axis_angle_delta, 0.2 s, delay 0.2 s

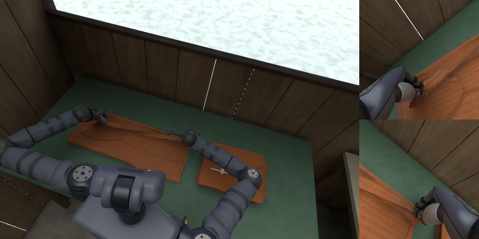R 561 21 47, -1 0 -100, 99 16 -1, 0, tips 14 41 124, 22 51 126, 4 50 127, -13 47 122, -28 49 109. L 415 483 84, 0 0 -100, -98 -21 0, 0, tips 16 -43 125, 23 -55 127, 5 -51 126, -13 -47 122, -28 -49 109. Base. Camera -48 -152 1078, 56 22 -80, 45 -89 7

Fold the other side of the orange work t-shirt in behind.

right position: -0.5 0.0 -1.2; rotation: -0.07 0.95 0.29 0.1; thumb: 0.8 4.4 -2.7; index: -0.4 -2.7 -1.5; middle: 0.1 -1.6 -0.9; ring: 0.0 0.1 0.0; little: 0.0 0.1 0.0
left position: -1.7 -0.2 -3.0; rotation: -0.02 -0.11 0.99 0.7; thumb: 0.7 -4.9 -3.0; index: -0.5 2.9 -1.5; middle: 0.0 1.5 -0.8; ring: 0.0 -0.1 0.0; little: 0.0 0.0 0.0
base: 0.0 0.0 0.0
